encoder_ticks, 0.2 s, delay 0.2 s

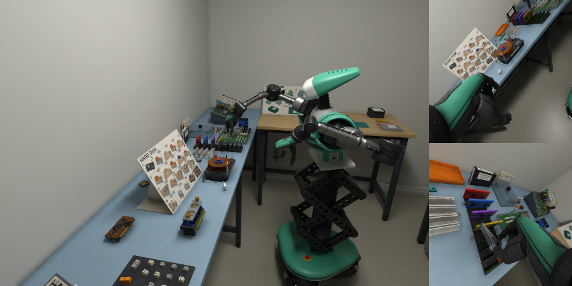R joints 121 35 -112 91 74 -94 111, 584 -211 143, 0 0 -100, 53 -85 0, 7, tips 15 31 124, 15 61 125, 7 45 63, -10 43 56, -22 42 51. L joints 96 117 -65 125 117 -74 -19, 330 403 222, -1 0 -100, -87 50 0, 39, tips 15 -10 124, 15 -83 126, 6 -44 74, -10 -40 66, -21 -39 59. Torso joints 233. Base. Camera 556 1546 762, 7 -93 -37, -100 -7 -2
3421,2449,769,3087,2885,978,3309,7,15,31,124,15,61,125,7,45,63,-10,43,56,-22,42,51,3138,3383,1312,3468,3379,1208,1826,39,15,-10,124,15,-83,126,6,-44,74,-10,-40,66,-21,-39,59,233,0,0,2048

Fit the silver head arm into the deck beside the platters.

3421,2451,769,3087,2885,979,3308,0,16,41,121,17,51,122,6,45,63,-10,43,56,-22,42,52,3138,3382,1314,3471,3378,1208,1830,39,15,-10,124,15,-84,126,6,-44,73,-10,-40,65,-22,-40,59,233,2,87,1984
